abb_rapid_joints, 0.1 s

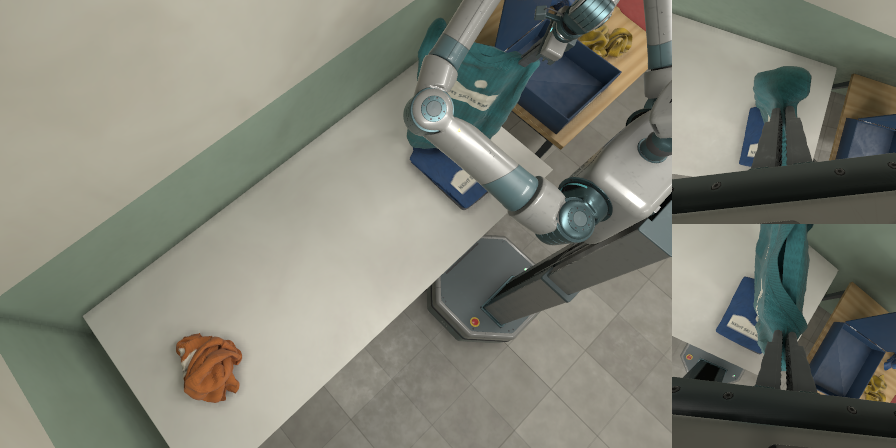R joints 126 24 -85 122 111 -98 74, 453 -75 1459, 31 -10 -94, 37 -90 22, 7. L joints 107 18 -75 89 91 -99 96, 659 17 1459, 31 -10 -95, 37 -90 22, 6. Torso joints 937. Base. Camera 172 893 2425, 26 -23 -94, -67 -75 -1
T_ROB_R: MoveAbsJ [125.8,24.0,-84.6,122.1,111.1,-97.8,74.4], vmax, fine, tool0;
T_ROB_R: g_MoveTo 6.8;
T_ROB_L: MoveAbsJ [107.3,17.9,-75.3,88.7,90.5,-98.8,95.9], vmax, fine, tool0;
T_ROB_L: g_MoveTo 6.2;
Set_torso [936.5];
Set_base [0.0,0.0,0.0];

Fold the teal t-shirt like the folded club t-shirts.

T_ROB_R: MoveAbsJ [128.7,20.1,-85.5,120.6,112.1,-97.6,85.0], vmax, fine, tool0;
T_ROB_R: g_MoveTo 6.7;
T_ROB_L: MoveAbsJ [107.7,17.0,-74.7,88.4,89.2,-97.4,87.2], vmax, fine, tool0;
T_ROB_L: g_MoveTo 6.6;
Set_base [0.2,0.0,0.0];
